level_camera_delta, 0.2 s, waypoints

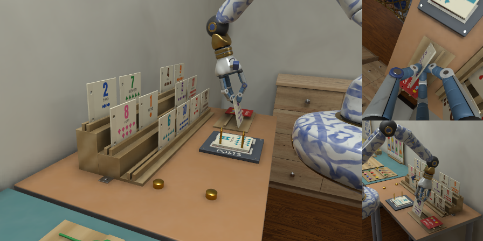R 198 204 878, 32 94 -13, -87 34 34, 1, tips 0 -10 147, 6 4 146, -6 4 146. Base. Camera 301, 1 31 95, 100 -5 0

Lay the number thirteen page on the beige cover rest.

R500504499500500500499t500500499i499500500m501500500 B500500500
